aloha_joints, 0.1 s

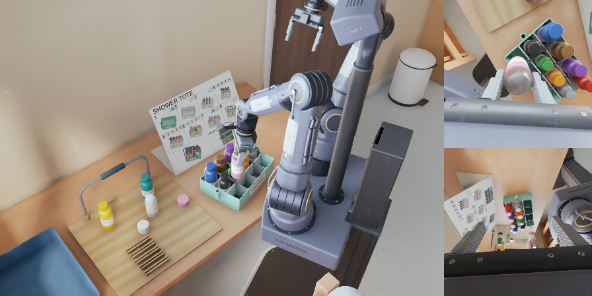R joints -27 -10 -59 81 -4 101 -112, 279 -443 470, 8 38 -92, -98 21 0, 110. L joints -86 35 -53 123 4 44 70, 308 39 258, 12 9 -99, 61 -79 0, 45. Torso joints 592. Base. Camera -168 1067 1412, 33 -63 -70, -89 -46 0
[-1.508, 0.609, -0.922, 2.153, 0.071, 0.770, 1.221, 0.41, -0.469, -0.169, -1.037, 1.418, -0.074, 1.761, -1.957, 1.00, 0.592, 0.000, 0.000, 0.000]

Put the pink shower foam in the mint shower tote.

[-1.476, 0.640, -0.892, 2.168, 0.092, 0.721, 1.210, 0.31, -0.469, -0.167, -1.041, 1.417, -0.072, 1.761, -1.960, 1.00, 0.592, 0.000, 0.000, 0.000]
